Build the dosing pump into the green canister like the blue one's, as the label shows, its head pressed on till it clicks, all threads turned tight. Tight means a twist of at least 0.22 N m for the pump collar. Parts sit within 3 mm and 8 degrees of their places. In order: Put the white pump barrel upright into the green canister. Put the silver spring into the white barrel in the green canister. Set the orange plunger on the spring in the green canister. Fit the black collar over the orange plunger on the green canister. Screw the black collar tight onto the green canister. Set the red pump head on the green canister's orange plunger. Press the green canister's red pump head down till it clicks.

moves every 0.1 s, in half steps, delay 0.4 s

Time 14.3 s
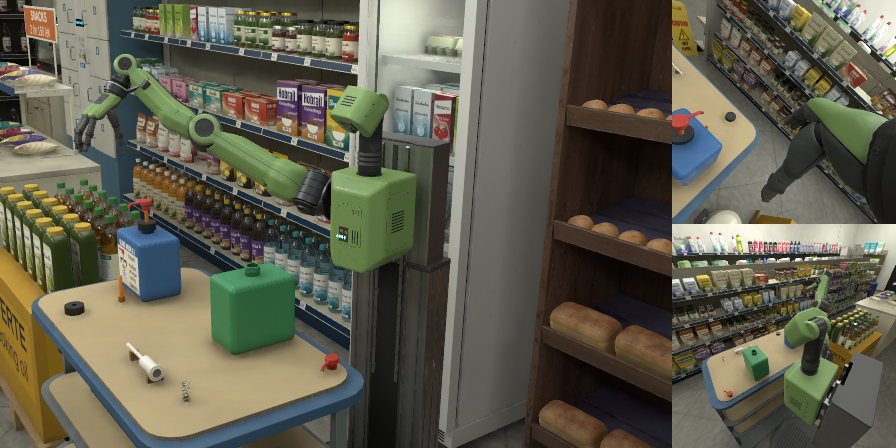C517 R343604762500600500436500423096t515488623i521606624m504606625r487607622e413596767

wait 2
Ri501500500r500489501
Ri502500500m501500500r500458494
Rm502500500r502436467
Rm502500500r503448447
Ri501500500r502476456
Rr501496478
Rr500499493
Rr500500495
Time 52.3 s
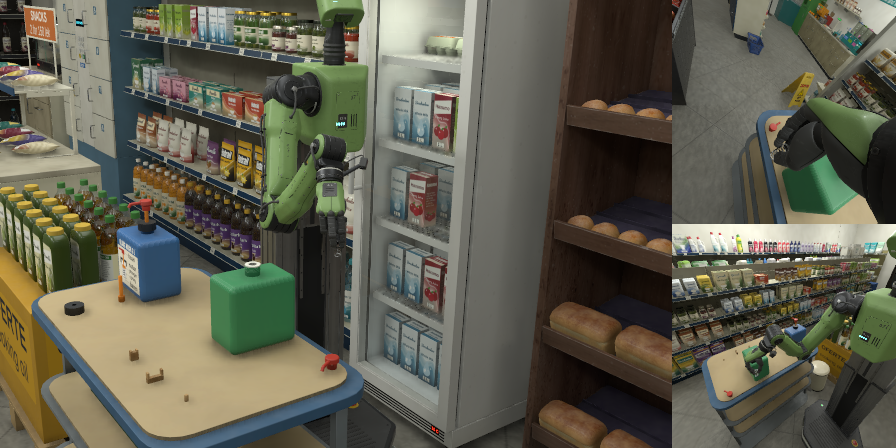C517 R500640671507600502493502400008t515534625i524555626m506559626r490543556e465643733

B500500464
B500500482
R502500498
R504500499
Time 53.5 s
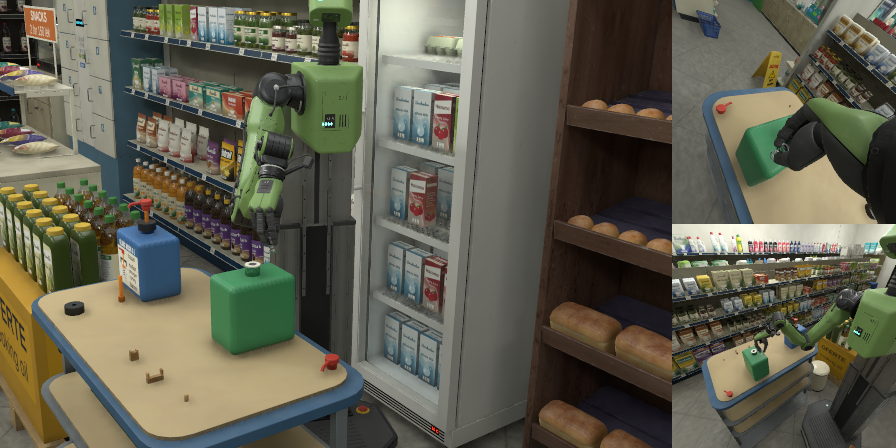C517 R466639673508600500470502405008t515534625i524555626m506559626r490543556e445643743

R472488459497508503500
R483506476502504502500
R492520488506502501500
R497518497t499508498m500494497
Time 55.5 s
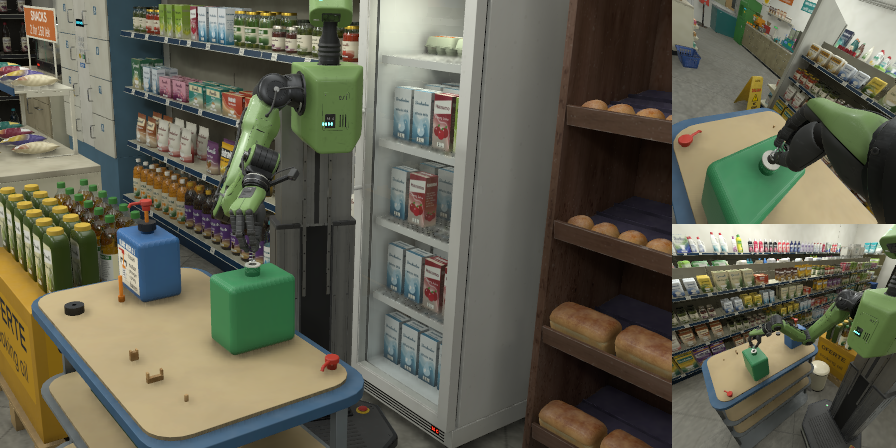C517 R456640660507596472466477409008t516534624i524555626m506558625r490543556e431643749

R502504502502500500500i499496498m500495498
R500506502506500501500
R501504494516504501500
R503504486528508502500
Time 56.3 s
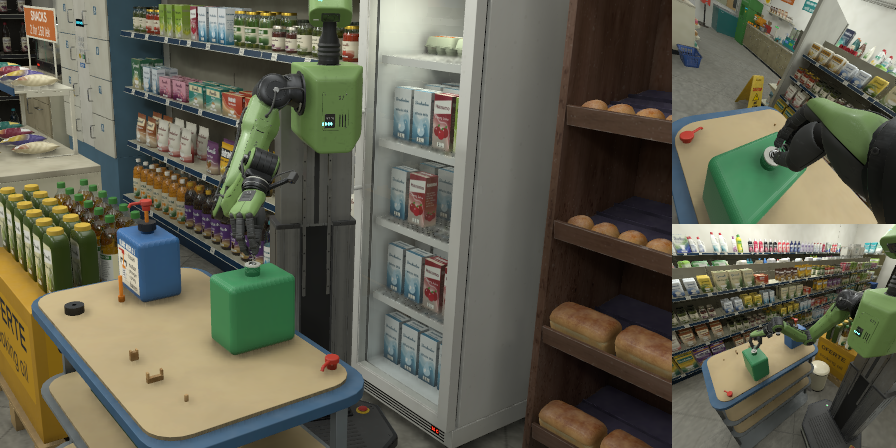C517 R456642660506598482464485408008t516534624i524554625m506559625r490543556e435642745

hold
R500500502500500500500i499498500
hold
R500500500
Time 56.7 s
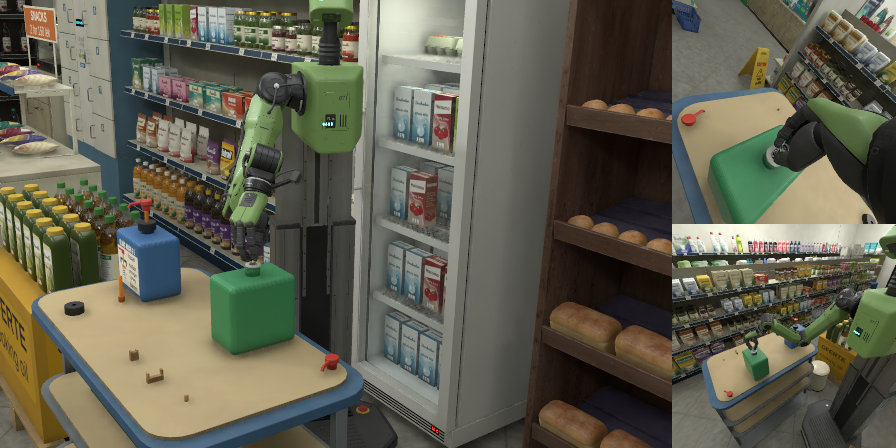C517 R456644658504600498463500407008t516534624i524554625m506559625r490543556e440638738

Rt499506498m500496498
Rt500502499i500499499m500499499
R500498500t500499500i500501500m500501500
Rt500498500i500503500m500502500
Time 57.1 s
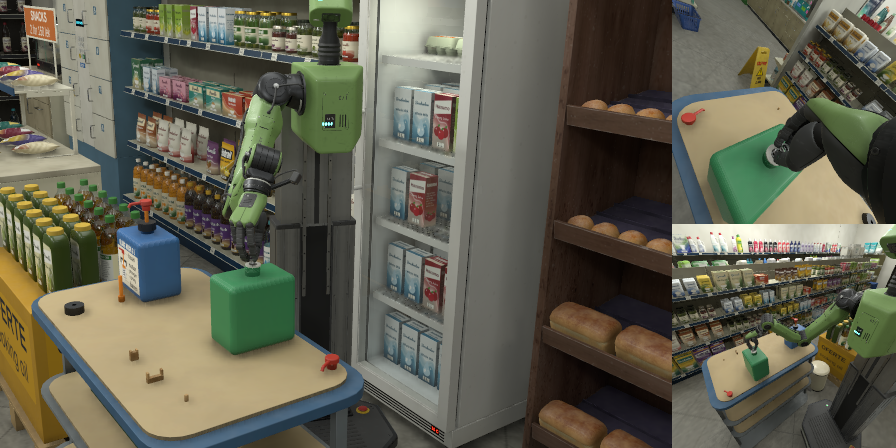C517 R456644658504600498463500407008t516534624i524555626m506559625r490543556e440638738

R500498500t500497500i500504500m500503500
R500496500t500496500i500505500m500504500
R500490500t500492500i500512500m500508500r500499504
R500484500500502500500t500494500m500507500r500498506
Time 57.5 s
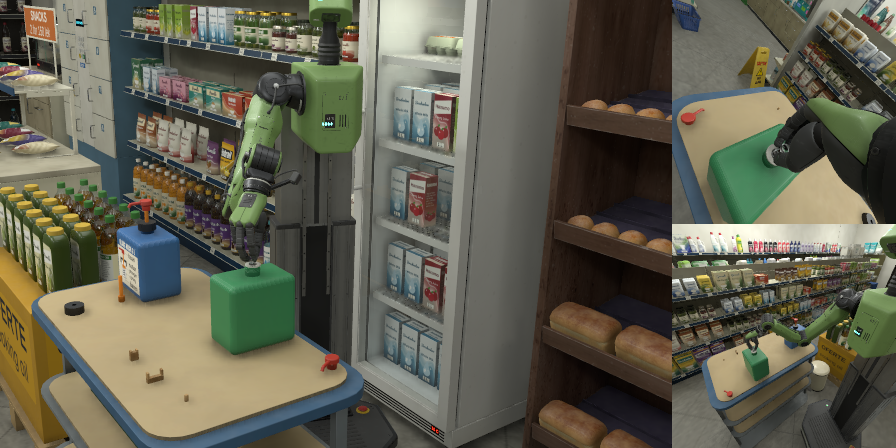C517 R456644658504600498463500407011t515532624i524556626m506560626r490543556e440638738

R500482500r500498507
R500488500r500499505
Rr500500504
R500498500
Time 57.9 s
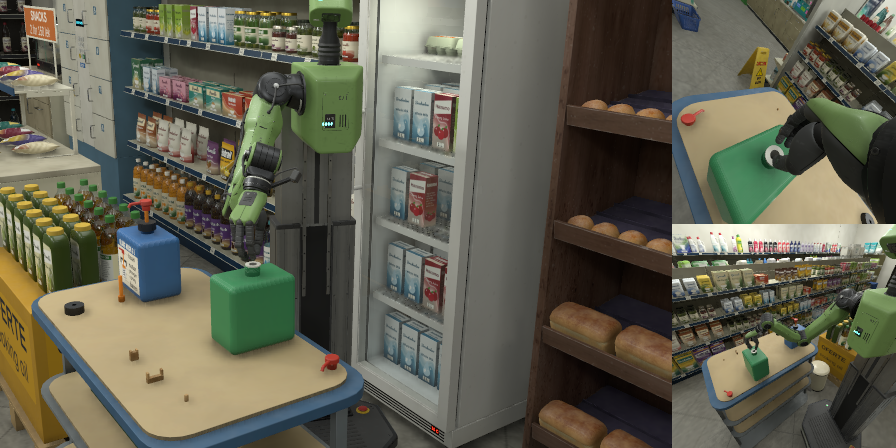C517 R456642658504600498462500407026t515525624i524567625m506567625r490541560e440637737

hold
hold
Rt500496501i500505501m500496498
Rt499485502i497517502m499483486
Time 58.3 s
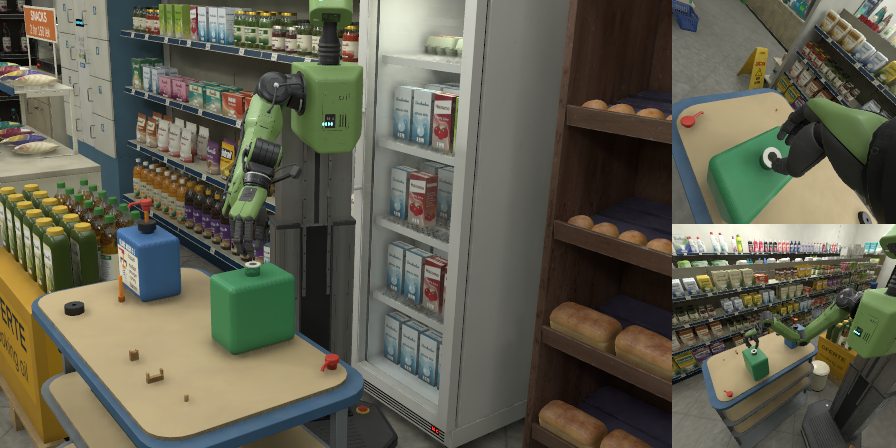C517 R456640658504600498462500408030t515524624i524569626m506569625r490541566e440637736

Rt500473501i494529500m499476469
Rt500469498i493530497m500479459
Rt501477497i494520496m501492468
Rm501499480
Rm500500491
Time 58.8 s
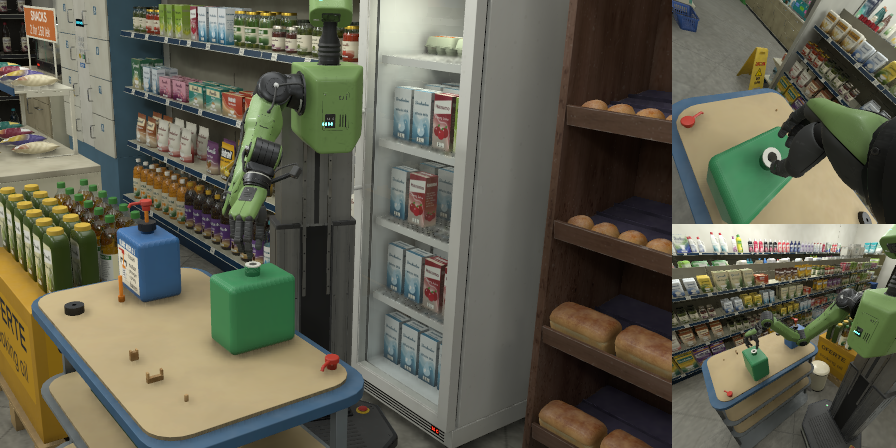C517 R456640658504600498462500408043t514511626i521586628m505553611r490541566e440637736

hold
hold
Rm500500499
hold
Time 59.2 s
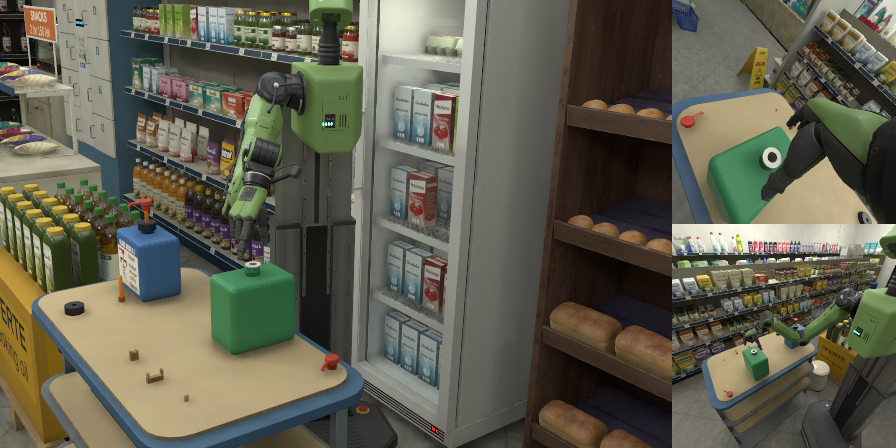C517 R456640658504600498462500408071t515488623i516605624m506544576r490541566e440637736

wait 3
R489500506491500502500t500507501i500492501
R471500510481502504500t500516502i500482502
R454502515472502506500t500515501
R442502514467500509500t499512500i499486500
R435506507465498509500t499509500i499489500
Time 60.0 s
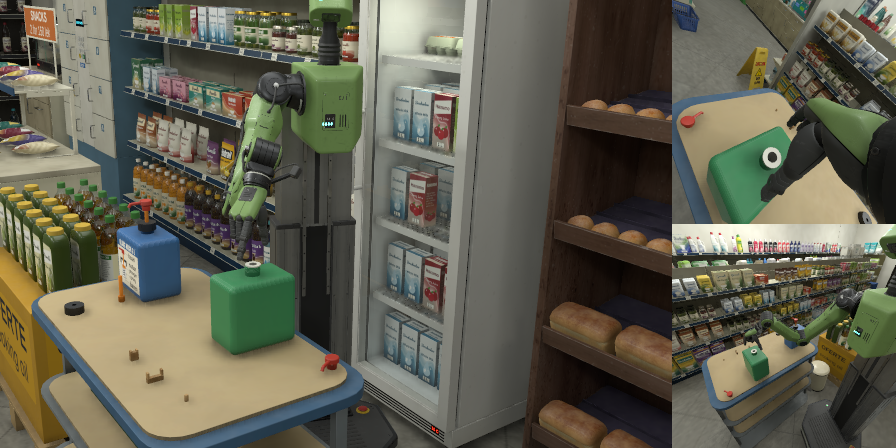C517 R455640658503600496462497408069t516489623i515604624m506544574r490541566e439637737

R433510498465496509500t500512500i500489500
R428516491468492507500t500512500i500488500
R425518486470486506500t500510500i500488500
R424522484474480505500t500509500i500495500
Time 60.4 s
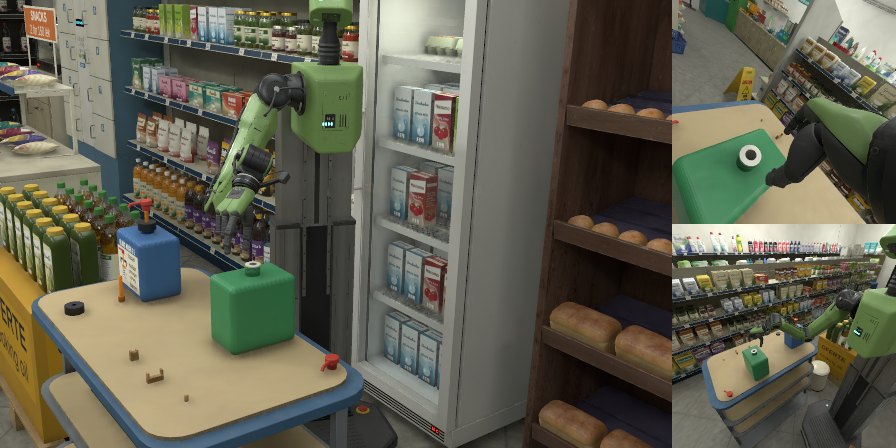C517 R443641660497596473462474411042t515506625i515584625m506543574r490541566e422639750

R424524482479476502500t500509500i500494500
R426524482486474497500t500501499i500495499
R428522483491474496500t501505498i501489498m500500497r500500497
R427516489495472493500t500501500i500499500m500501500r500499500
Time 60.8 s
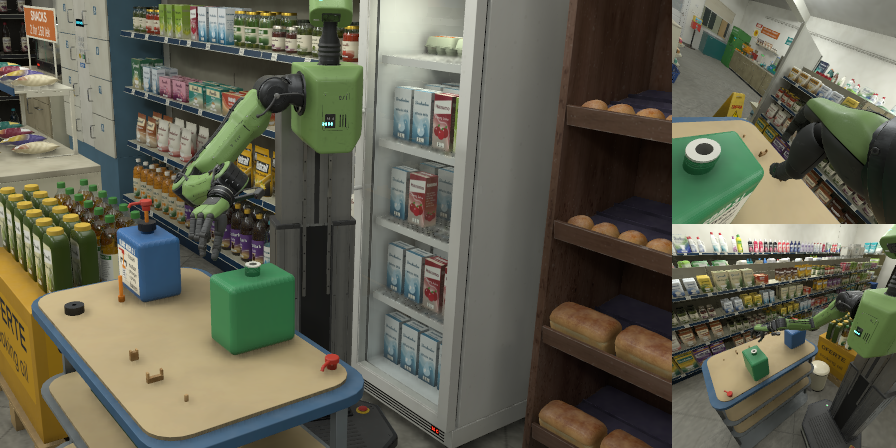C517 R429644657495589454471455416024t515518625i515571626m506543574r490541566e404632761

R427510495500472492500t500506499i500497499m500500499r500500499
R426504501502470490500t499500501i499504501m500500502r500500502
R429498507504470489500t500501500i500499500m500500501r500500501
R434494514505472487500t501504499i501495499m500500499r500500499
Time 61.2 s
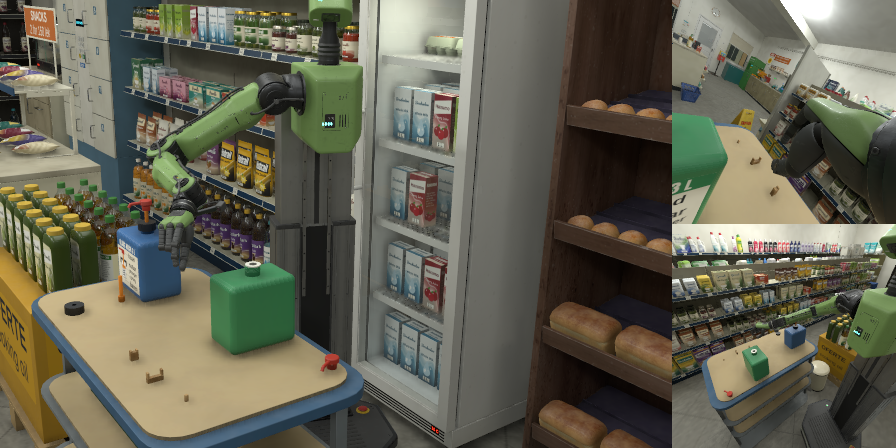C517 R411650653509584446488447416014t515525624i516564624m506543572r490540564e383608767

R437490526507472487500t500501500i500501500m500500501r500500501
R439486536507470487500m500500501
R441484549506470489500r500500501
R442490563504468491500
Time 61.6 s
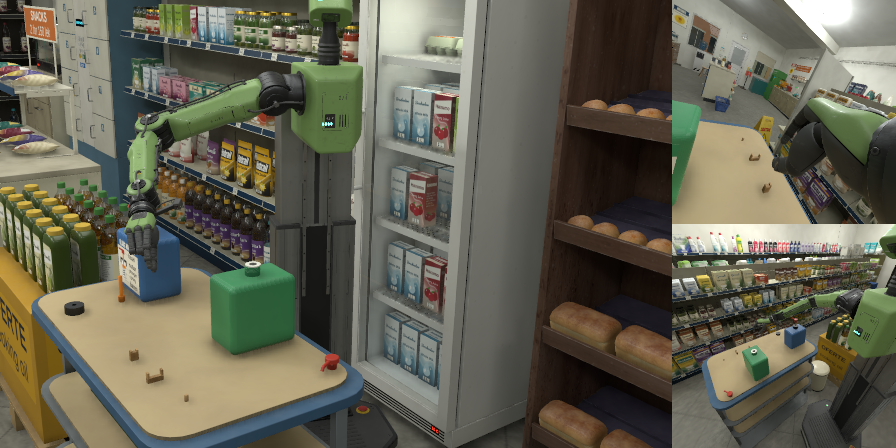C517 R395650654527584452502450413012t515527624i516565625m506543574r490540566e378594765

R443494576503468495500t500499500
R449504585504468501500
R457510589502468509500
R466516585503468515500
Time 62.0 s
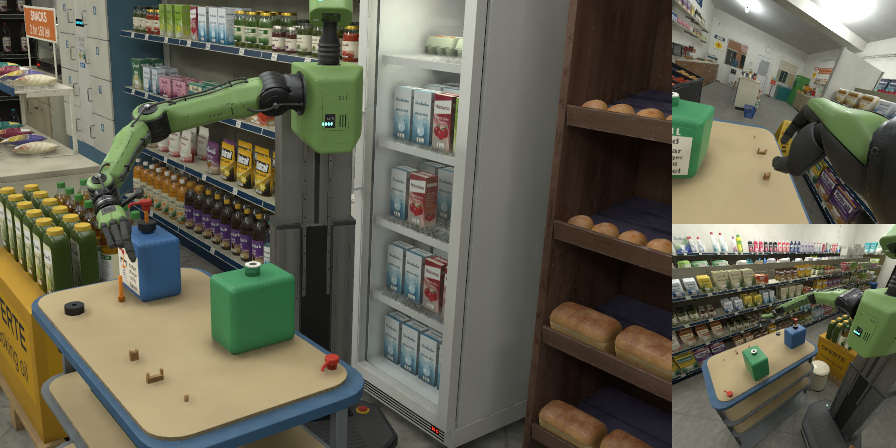C517 R382647665543583464518453414013t515527624i515567625m506544575r490540566e377588764

R472518574504470519500
R478520563503472523500
R484522554505472524500
R488522547507472524500
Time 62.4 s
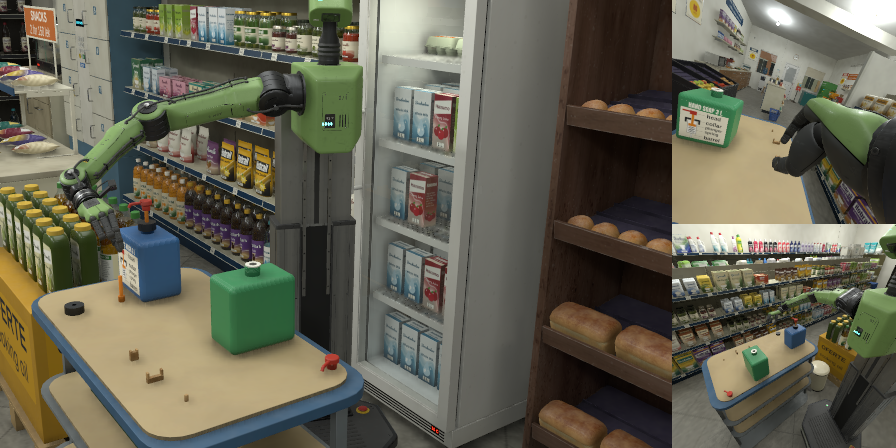C517 R372649684545586476539456419014t515526624i515567625m506544575r490540566e376587765

R489522541507472524500
R492524537507472524500
R494528536507472524500
R497534534507474524500
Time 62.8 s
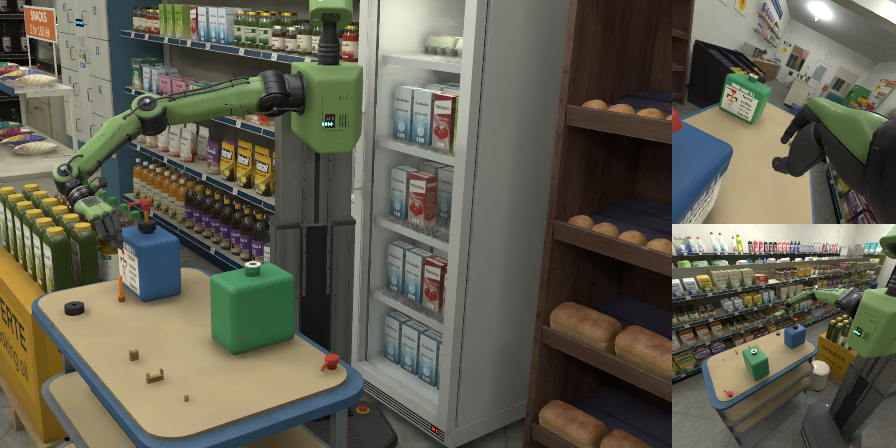C517 R367654697533593487562468428014t515526624i515567625m506544575r490540566e375582764

R497538532507474524500
R498540528506476522500
R499540524502482519500
R500540518501490515500
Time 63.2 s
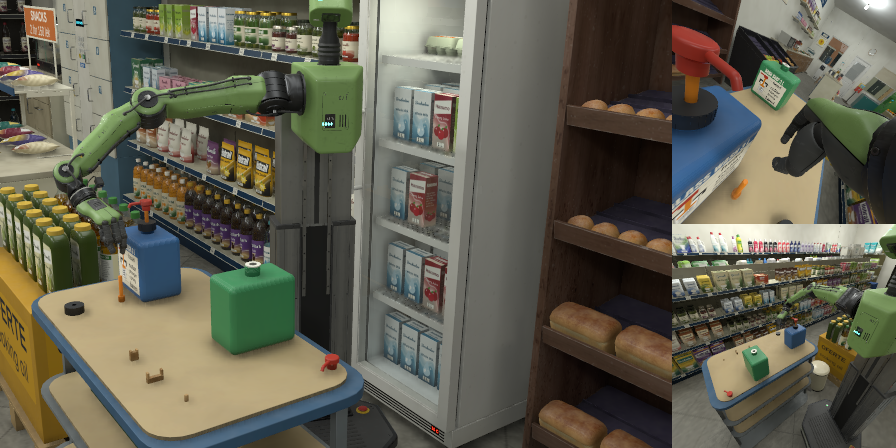C517 R365661705517598497580484442014t515526624i515567625m506544575r490540566e376577760

R501536515499496512500
R500522508498498508500
hold
hold
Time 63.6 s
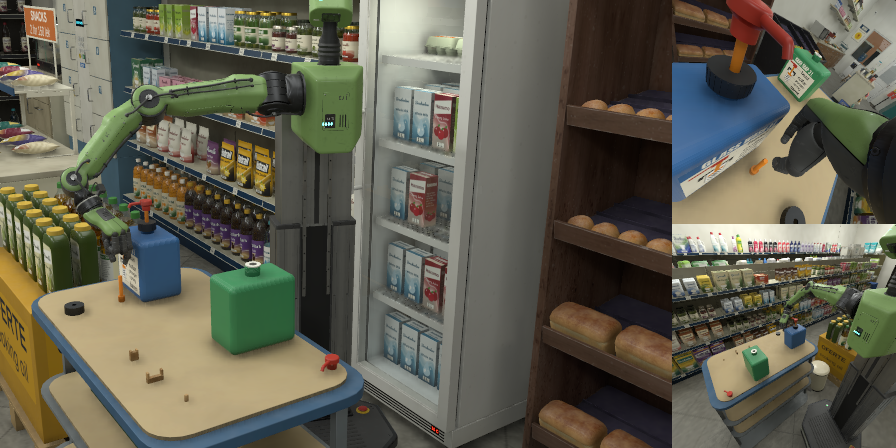C517 R364669710503600501588497453014t515526624i515567625m506544575r490540566e377576758

hold
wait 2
R500498498
hold
hold
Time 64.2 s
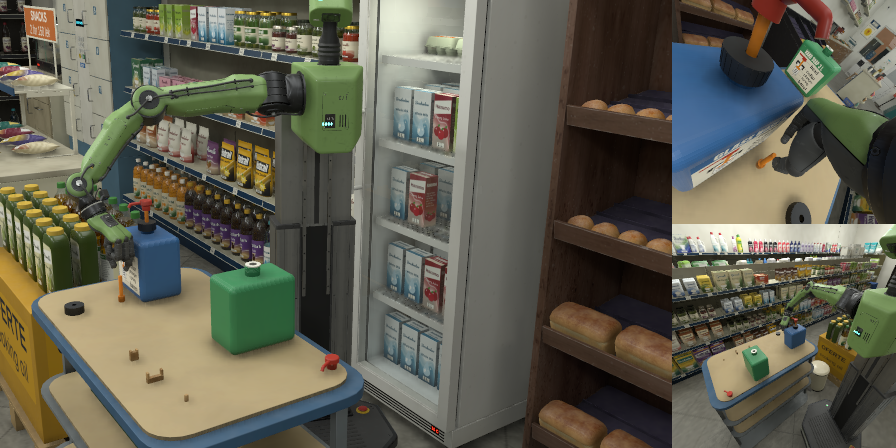C517 R364672711500600500589500454014t515526624i515567625m506544575r490540566e376576758

hold
R502510500500510500500
R502520500500522500500
R500526500500528500500
R498528502500532500500
R500530500500534500500
R500530500500532500500
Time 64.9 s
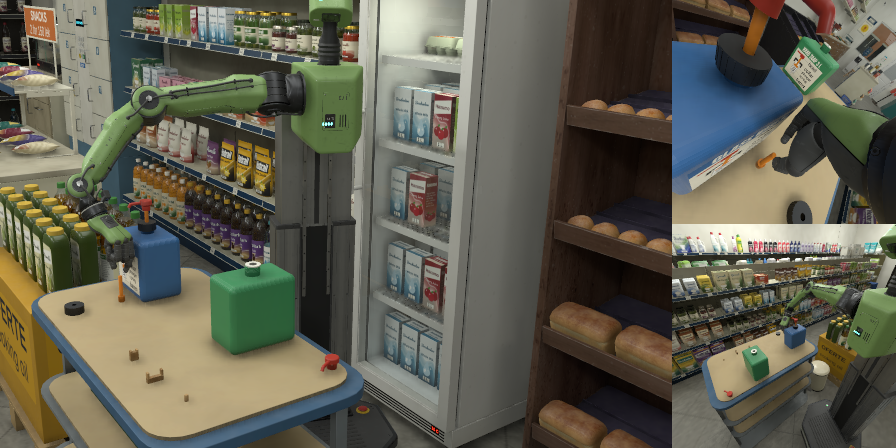C517 R364674711500600500585500447014t515526624i515567625m506544575r490540566e376577760

R500526500500528500500
R500520498500524500500
R500516500500516500500
R500510500498510502500
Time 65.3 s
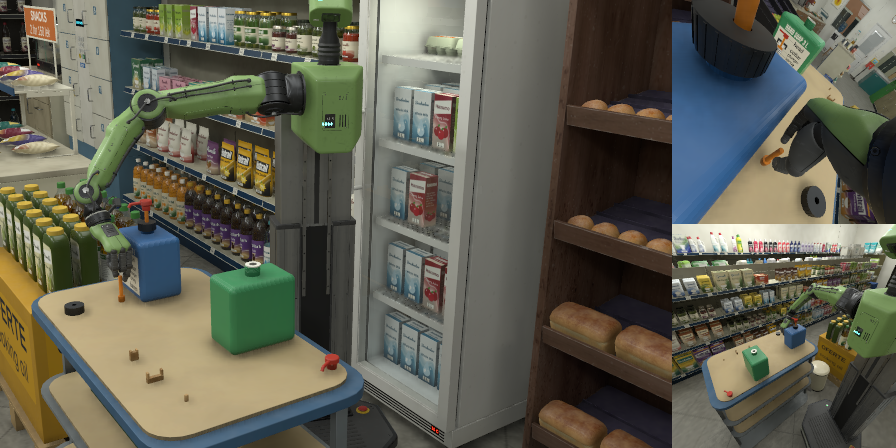C517 R364681711500600501569500428014t515526624i515567625m506544575r490540566e375581765

R500506500498506500500
hold
hold
Rt500503500i500497500
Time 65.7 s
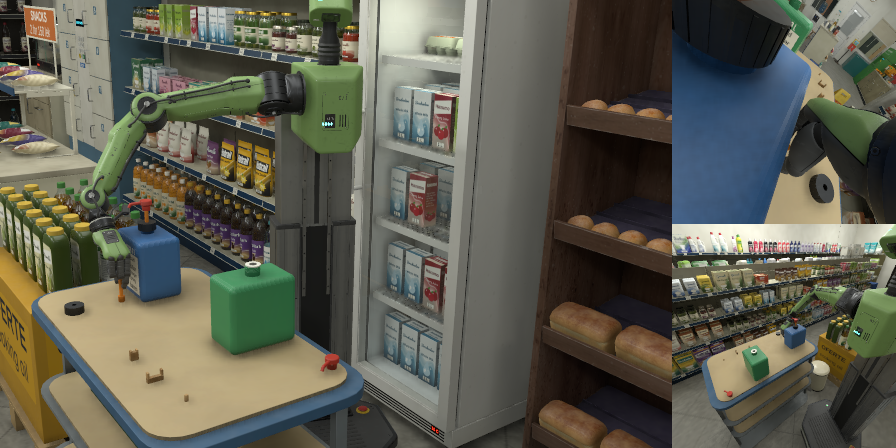C517 R364684711500600500559500419014t515526624i515567625m506544575r490540566e374583768

Rt500504500
Ri500496500
Rt500504500i500496500
Ri500496500
Rt500503500i500496500
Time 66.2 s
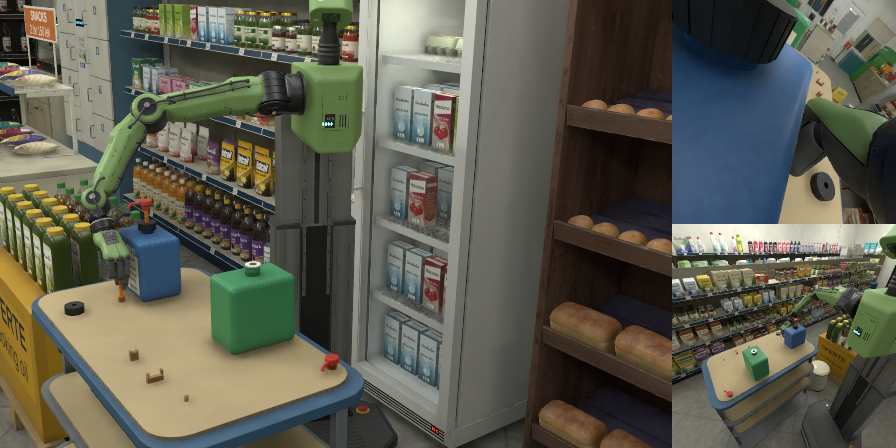C517 R364685711501600500558499419011t515528624i515565625m506543575r490540566e374583769

Rt500503500i500496500
Rt500503500i501496500
Rt500503500i501496500
Rt500503500i501496500
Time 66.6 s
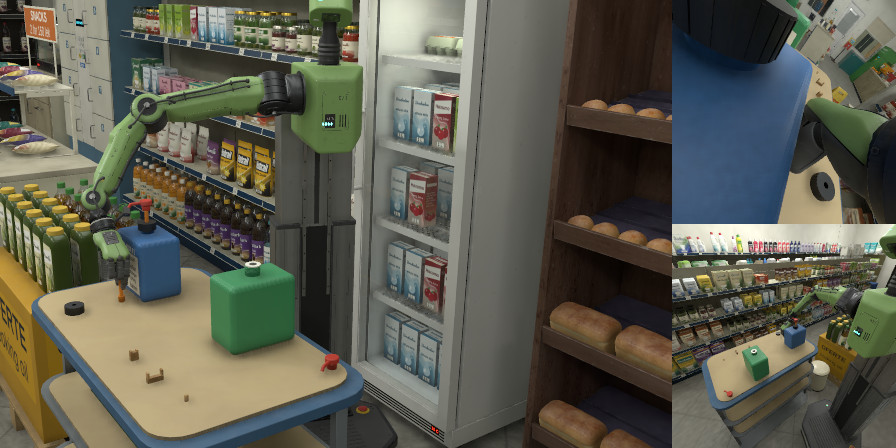C517 R364685711501600500558499419006t515532624i516561625m506543575r490540566e374583769

Rt500501500i500499500
Rt500505498i500495498m500500499r500500499
Rt501510497i501490496m500500497r500500497
Rt501512496i502488495
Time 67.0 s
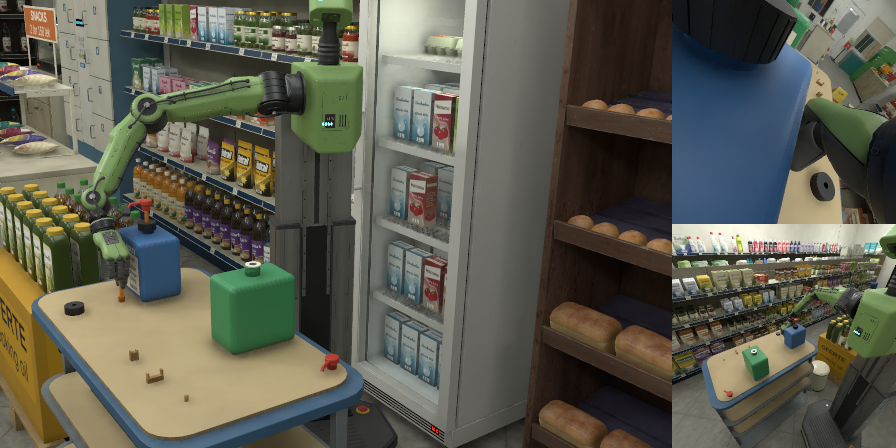C517 R364685711501600500558499419001t515534624i516557626m506543575r490540566e374583769

R500498500m500500497r500500497
R500494500500496500500t501512496m500500497r500500497
R500490500500490500500m500500497
R500482500500482500500m500500497r500500497
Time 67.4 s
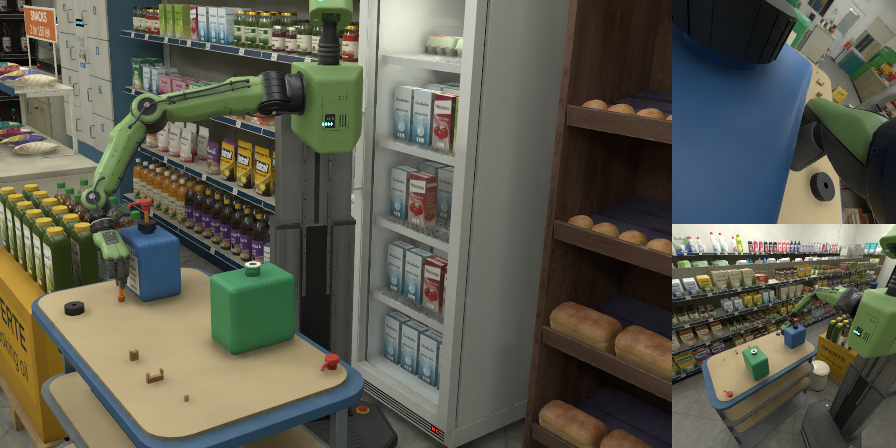C517 R364685711501600500558499419000t515535624i516556625m506544572r490540564e374583769

R498474500500476500500
R500470500500472498500m500500497r500501497
R500470500500472498500
R502470500500474498500
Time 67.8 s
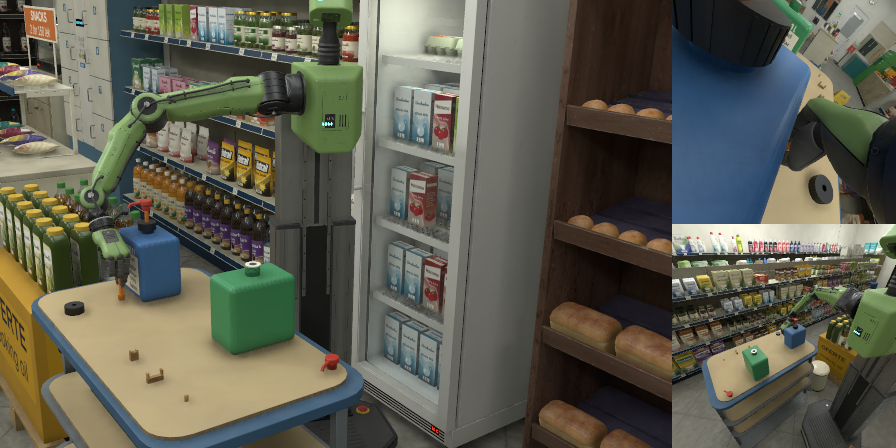C517 R364682711501600500564499423000t515536624i516556625m506544569r490540561e374582767

R502472500500476498500m500500497r500501498
R502476500500478498500
R502480500500482498500
R502488500500490500500m500501498r500501499
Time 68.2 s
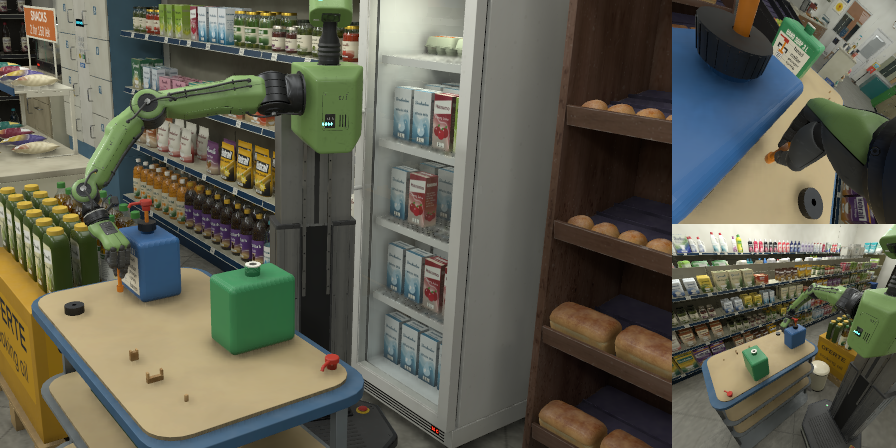C517 R364676711502600500578499438000t515536624i517556625m506544566r490541558e375579763

hold
hold
R488478491500504498500
R476454479497508493500
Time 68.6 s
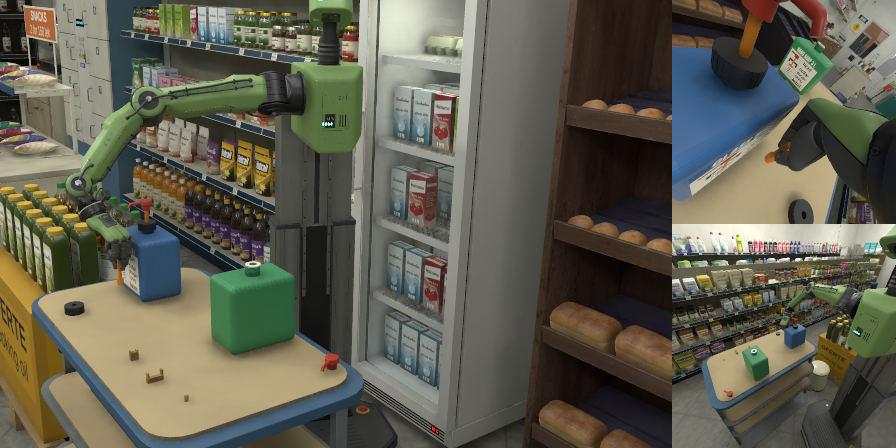C517 R364672711503600500586498448000t515536624i517556625m506544564r490542556e376577760

R469436461495512493500
R470428451493518492500
R478438438489524494500
R491460428484530497500
